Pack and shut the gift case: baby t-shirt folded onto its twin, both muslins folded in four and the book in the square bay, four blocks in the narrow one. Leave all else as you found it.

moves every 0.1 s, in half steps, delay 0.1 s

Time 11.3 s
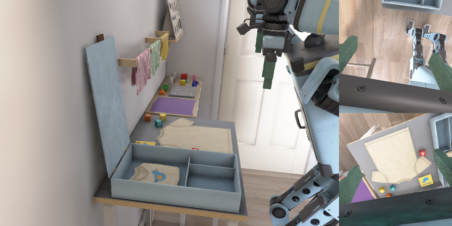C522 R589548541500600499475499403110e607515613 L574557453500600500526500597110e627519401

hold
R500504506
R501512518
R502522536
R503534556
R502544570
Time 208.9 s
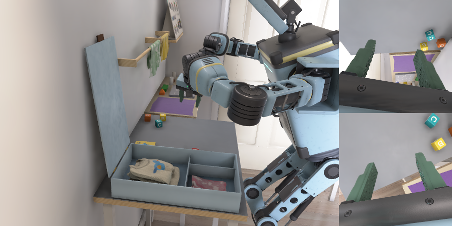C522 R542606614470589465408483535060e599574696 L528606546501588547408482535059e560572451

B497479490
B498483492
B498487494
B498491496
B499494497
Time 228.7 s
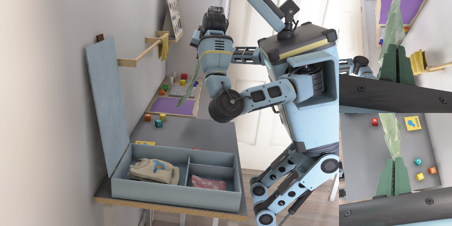C522 R544564611471571436405473514002e585584689 L537564562489571569405472513001e552586479

R520556469498500486500 L519556467498502486500
R520556469498500488500 L519556467497502488500
R520556469498500488500 L519556467497500488500
R518554470498500488500 L519554467498500486500
R517550472498500488500 L518550470498500488500
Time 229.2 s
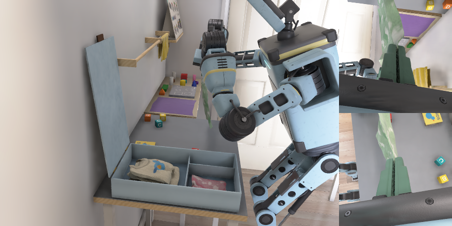C522 R550582601481574435402487514002e586595686 L543581552499573568402486514001e562599467

R513536480499500490500 L512538478500500492500
R509522487 L509524487498500494500
R505510494499500498500 L505510494
hold
hold
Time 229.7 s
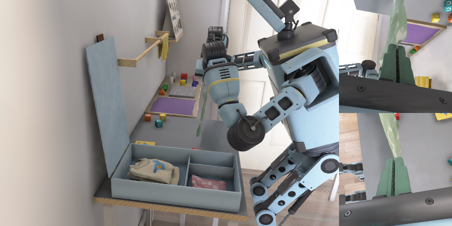C522 R552587598484574435401491514002e587598685 L545587549503574567401491514001e567602463

hold
hold
hold
hold
hold
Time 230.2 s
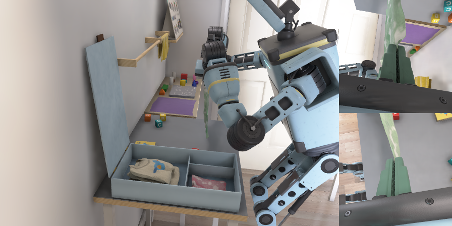C522 R552587598484574435401491514002e587598685 L545587549503574567401491514001e567602463

hold
hold
hold
hold
hold
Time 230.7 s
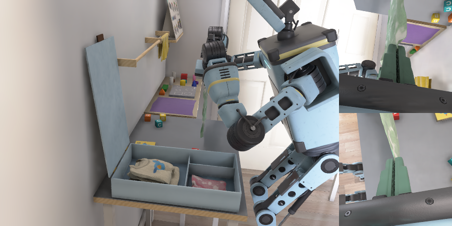C522 R552587598484574435401491514002e587598685 L545587549502574567401491514001e567602463

hold
hold
hold
hold
hold
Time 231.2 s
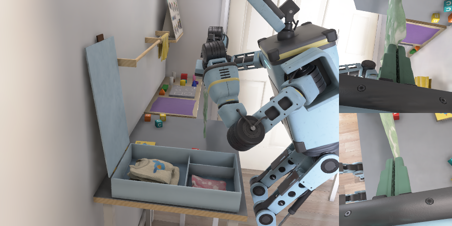C522 R552587598484574435401491514002e587598685 L545587549503574567401491514001e567602463

hold
hold
hold
hold
hold
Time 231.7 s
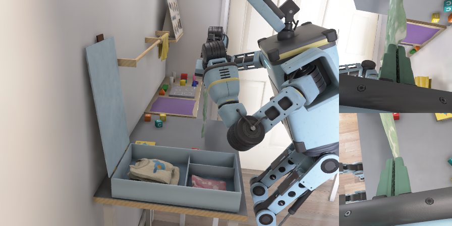C522 R552587598484574435401491514002e587598685 L545587549503574567401491514001e567602463

hold
hold
hold
R498506501 L498506499
R496514501 L496514499
R494524502 L494526500
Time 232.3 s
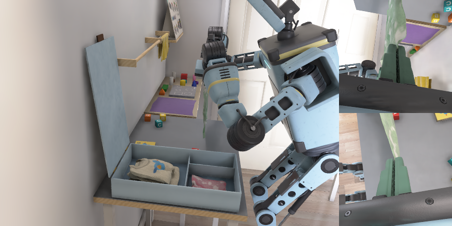C522 R552588598484574435401491514002e587598685 L545588549502574567401491514001e567602463

R490532501 L492532500499500498500
R486534502 L486534502
R480532504 L480534502e508522506
R474528504 L474530504
R468524505 L470526505
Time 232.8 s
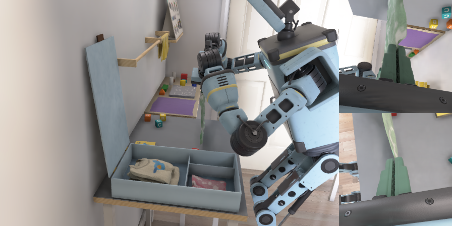C522 R549596599484574435401491514002e590603686 L541596549503574567401492514001e569607463

R466522504 L468526503
R466524504501500502500 L466526504501500502500
R468526503 L466526506
R468526505501500502500 L468526505501500502500
R468528505 L468528503501500502500
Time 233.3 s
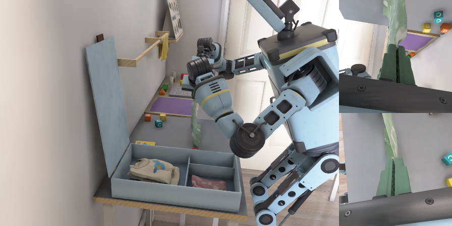C522 R539604600484574435401491514002e590606684 L531604550503574567401491514001e569610466

R468528503501500504500 L470528503501500504500
R468528503 L470530505
R470528505499500504500 L470530505499498502500
R470530505 L470530505499498504500
R470530505501500502500 L472530504
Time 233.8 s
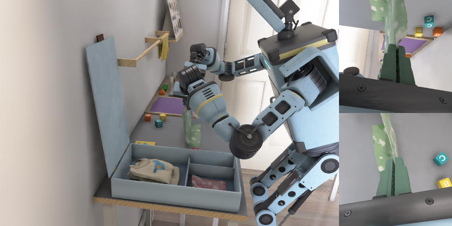C522 R531611601482574435402488514002e590608682 L523611551501574568402488514001e569612468

R470530503501500504500 L471530502501500502500
R471530502 L470530503501500502500
R472530504501502502500 L470532505499500504500
R470530505501502504500 L472532504499500504500
R470530505 L472530504501500504500
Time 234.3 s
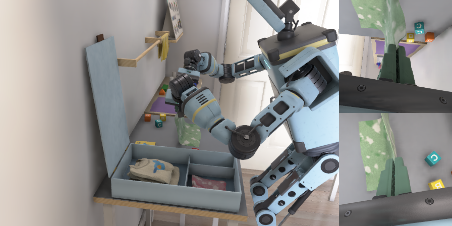C522 R522620602479574436402485514002e590611679 L514620553498574568402485514001e569615471

R470526505499500504500 L470528505
R466522506 L466522504501500504500
R464518505501500504500 L464516505499500504500
R462512505501500504500 L464512506499500504500
R464508505501500504500 L464510505501500504500
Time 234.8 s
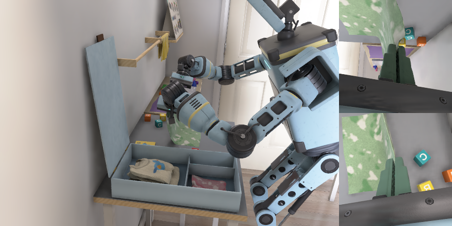C522 R512626604477573436403481514002e587611676 L505626554496573568403482514001e566615476

R472504504501500504500 L472506504
R482502501 L484504503501498502500
L494502500
R498500501
hold
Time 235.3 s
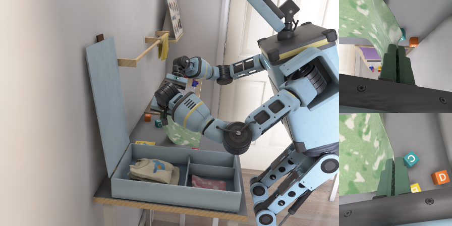C522 R507627604476573436403479513002e585611674 L500628555494572569403480513001e565614478

hold
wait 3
R506502500 L504500501498500501500
R515504500502502499500 L513502500
R525504499504502499500 L525504499496500499500
R533506499503502497500 L532506497494500500500
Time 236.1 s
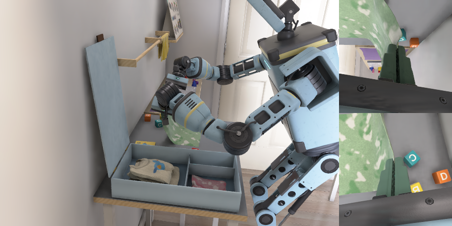C522 R509628605475574437403480514002e587611676 L502628555494573568403480514001e566615476

R539510497503500497500 L537508497494500500500
R539514499505500496500 L539512499495500497500e517514487
R539514499505502496500 L539514497495500497500e517516489
R537516497505502496500 L537516497494500500500
R537520497 L537518497494500500500
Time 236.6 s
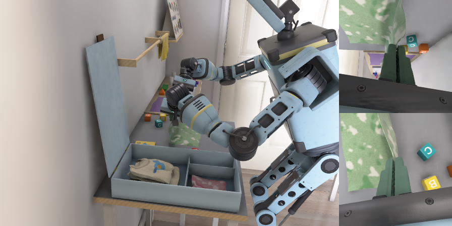C522 R519631604476577441403481515002e592614680 L512631554494577564403481514001e571618472

R537522497504500499500 L537520497495500497500
R535522498506500498500 L535522498496500499500
R533522499505500496500 L533524499496500499500
R533526499 L533526499
R532528497502500499500 L530526497498498499500
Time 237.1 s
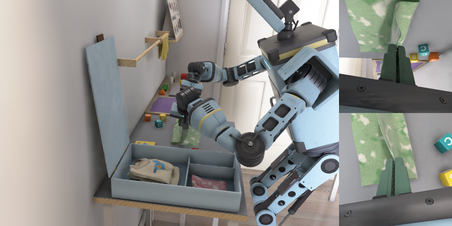C522 R529637603478580444403483514002e597617683 L522637553495580560403483515001e576621468

R530526497502500499500 L530526497496498501500
R529528498504502499500 L530528497496500501500
R529530498 L529530498
R526532496502500499500 L527532498498500499500
R524532497 L524534497
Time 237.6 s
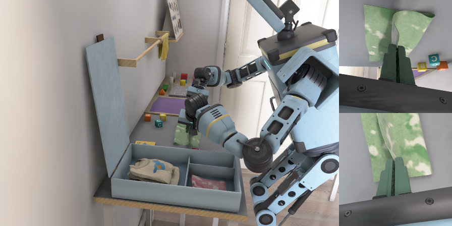C522 R537644603477581446403483515002e602620685 L529644553494581558403482514001e581623465

R522532498 L522534496
R520534496 L520534496
R516532497 L518532497
R514524498 L514524498
R508514500 L508514500
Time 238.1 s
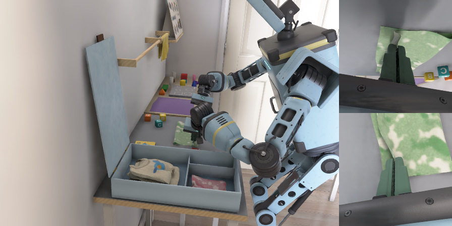C522 R542654602478582446403483514002e607623685 L535654552494582557403483515001e587626462

R504508499 L504506501
hold
hold
hold
R500498500500500500510 L498500499501500502510
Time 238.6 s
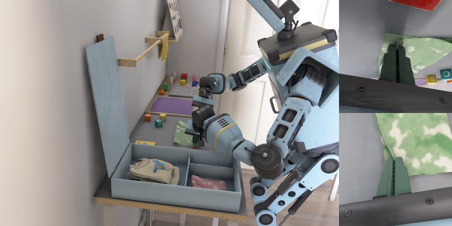C522 R544656602478582447403483514002e609624686 L536655552494582557403483515001e588627462

R500498500500500500508 L498500501501500502508
L500500500
hold
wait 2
R500500500500500500506 L500500500500500500507
hold
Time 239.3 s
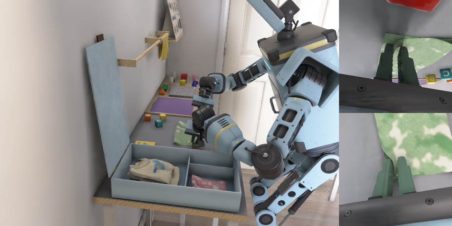C522 R544655602478582447403483514010e609624686 L536655552494582557403482515015e588627462

hold
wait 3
R501498502 L501498498
R502492508 L502492493
R506480513 L502480485
R508468521 L501468477
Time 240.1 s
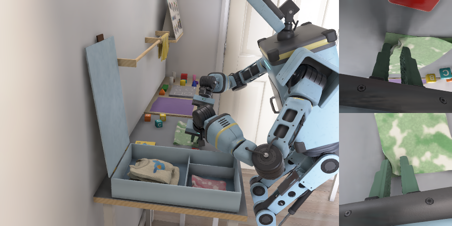C522 R544653603478581446403483514016e609623687 L537653550494582557403482514016e588625460

R507464523502502499503 L505464475498502501503
R502466520503508497500 L507466481497506503500
R492472515502516493500 L508472491495514504504
R481478508503524489500 L510480499492524507500
R476484503506528486503 L512484507490528507500
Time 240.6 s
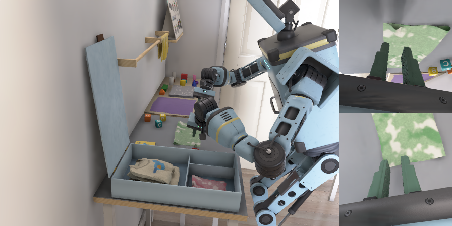C522 R543645608476584451404487525019e607619689 L539645546497584554406479526020e586621457

R475484501506530486500 L511484509488528510500
R475484501507530488500 L511484509488528510503
R473486502507530488500 L513484509490528507500
R475486501506530486503 L513484509490528507500
R477486501507530488500 L511486509490526507500
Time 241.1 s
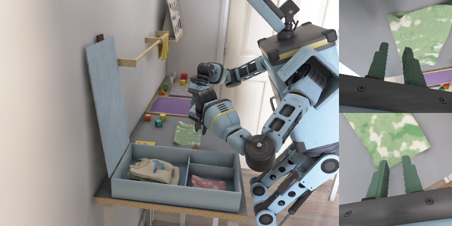C522 R536640608475590463414497551025e598617683 L542641549502589545418476552023e578618461

R482488501505524490500 L509488508492522507500
R488492502502516493500 L506490507493516506500
R494494500501508496500 L505494503497508503500
hold
hold
